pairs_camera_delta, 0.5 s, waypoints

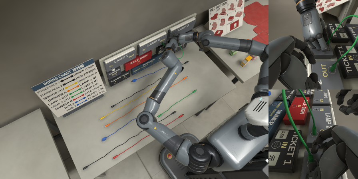R 282 -353 1297, -46 -34 82, -88 27 -38, 9, tips 17 29 108, 26 64 109, 6 44 75, -13 40 66. L 200 -282 1189, -38 -33 87, -76 65 -8, 9, tips 17 -29 107, 25 -64 109, 6 -44 75, -13 -40 67. Base. Camera 1279, 0 -43 -90

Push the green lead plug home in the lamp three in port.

R: position x=+0 y=+0 z=+2 grip=-9 thumb thumb_x=+0 thumb_y=+5 thumb_z=+0 index index_x=+0 index_y=-10 index_z=+0 middle middle_x=+0 middle_y=+0 middle_z=+0 ring ring_x=+0 ring_y=+0 ring_z=-1 | L: position x=+0 y=+0 z=+0 grip=+1 thumb thumb_x=+0 thumb_y=+0 thumb_z=+0 index index_x=+0 index_y=+0 index_z=+0 middle middle_x=+0 middle_y=+0 middle_z=+0 ring ring_x=+0 ring_y=+0 ring_z=+0 | base forward=+0 left=+0 turn_left=+0.0
